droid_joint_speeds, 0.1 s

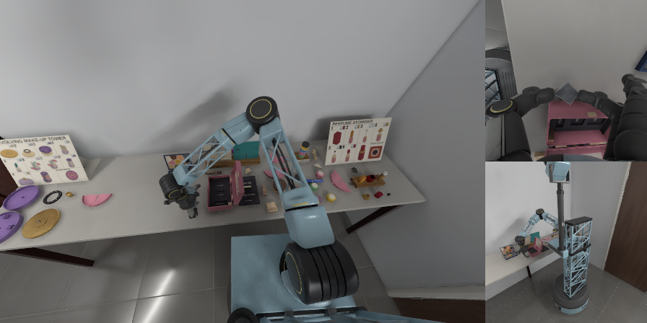R joints -6 73 68 118 91 -72 -69, 412 446 851, 15 -10 -98, 98 18 13, 38, tips 0 -32 158, 30 106 170, 0 30 160, -30 108 169. Torso joints 558. Base. Camera 16 200 1704, 63 -3 -78, -5 -100 0

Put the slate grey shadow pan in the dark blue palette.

[-0.06, 0.01, 0.01, -0.36, 0.36, -0.18, 1.01, 0.85, 0.000, 0.000, 0.000, 0.000, 0.000, 0.000, 0.000, 0.000, 0.000, 0.000, 0.000, 0.000, 0.010, 0.000, 0.000, 0.00]
